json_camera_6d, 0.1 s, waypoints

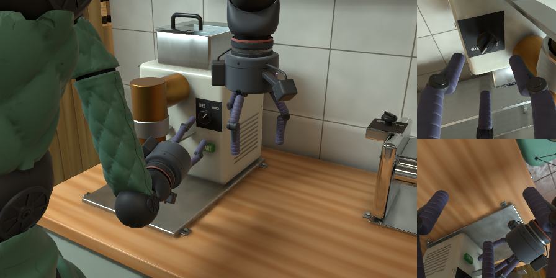R 69 2 721, 1 92 39, -53 33 -78, 85. L -39 -10 942, 35 -52 78, -85 17 50, 56. Camera 538, -1 -92 -38
{"right": {"position": [0.069, 0.002, 0.721], "rotation": [0.846, 0.197, -0.496, -0.534, 0.331, -0.778], "gripper": 0.085}, "left": {"position": [-0.039, -0.010, 0.942], "rotation": [0.393, 0.837, 0.381, -0.850, 0.172, 0.498], "gripper": 0.056}}

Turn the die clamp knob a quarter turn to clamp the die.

{"right": {"position": [0.068, 0.003, 0.721], "rotation": [0.843, 0.199, -0.500, -0.538, 0.330, -0.776], "gripper": 0.085}, "left": {"position": [-0.053, 0.007, 0.911], "rotation": [0.396, 0.836, 0.380, -0.850, 0.178, 0.495], "gripper": 0.056}}
